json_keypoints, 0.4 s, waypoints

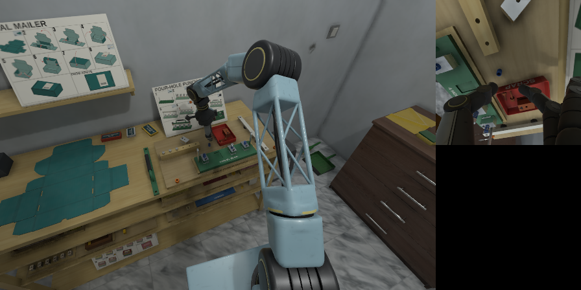R 823 17 893, -2 -17 -99, 98 -20 1, 42, tips 0 -34 176, 30 122 160, 0 31 178, -30 119 162. Camera 18 183 1636, 68 -18 -71, -25 -97 0
{"arm": {"points": [825.6, 36.8, 1011.4, 793.0, 22.7, 892.7, 853.4, 10.3, 893.6], "thumb": [0.0, -33.6, 175.9], "index": [30.3, 121.6, 159.8], "middle": [0.0, 31.3, 178.1], "ring": [-30.3, 118.9, 162.2]}}

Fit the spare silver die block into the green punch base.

{"arm": {"points": [850.2, 124.4, 1010.5, 824.9, 136.7, 889.8, 873.6, 98.2, 891.6], "thumb": [0.0, -33.3, 176.4], "index": [30.3, 124.9, 156.6], "middle": [0.0, 31.7, 178.2], "ring": [-30.3, 125.0, 156.4]}}
